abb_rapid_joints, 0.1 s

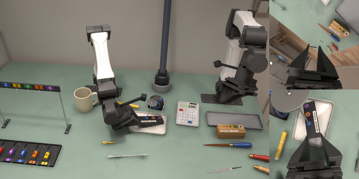R joints 19 10 121 50 61 87, 289 -94 45, -18 45 -88, 93 37 0, 40. L joints 2 -13 96 73 80 29, 315 240 220, 39 -19 -90, -35 87 -34, 30. Camera 1100 -7 891, -76 -9 -64, -12 99 0
T_ROB_R: MoveAbsJ [19.0,10.4,121.2,49.8,61.3,87.1], vmax, fine, tool0;
T_ROB_R: g_MoveTo 39.9;
T_ROB_L: MoveAbsJ [2.1,-12.8,95.6,73.5,79.9,29.1], vmax, fine, tool0;
T_ROB_L: g_MoveTo 30.0;

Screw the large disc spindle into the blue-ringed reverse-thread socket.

T_ROB_R: MoveAbsJ [20.3,10.7,121.6,48.4,65.2,88.3], vmax, fine, tool0;
T_ROB_R: g_MoveTo 29.4;
